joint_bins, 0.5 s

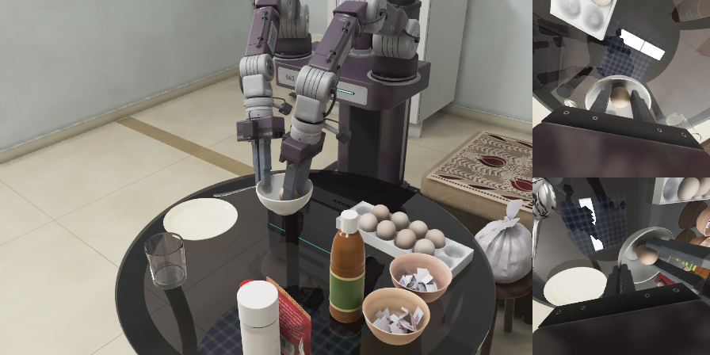R joints -31 61 61 13 29 18, 582 163 635, 36 35 -86, -12 94 33, 5. L joints 12 58 62 12 57 -98, 572 247 629, 10 -17 -98, 98 18 7, 41. Torso joints 389. Camera 1323 901 1239, -62 -61 -49, -68 73 -5

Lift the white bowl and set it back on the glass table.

128 128 128 128 128 128 0 129 124 126 127 134 129 126 128
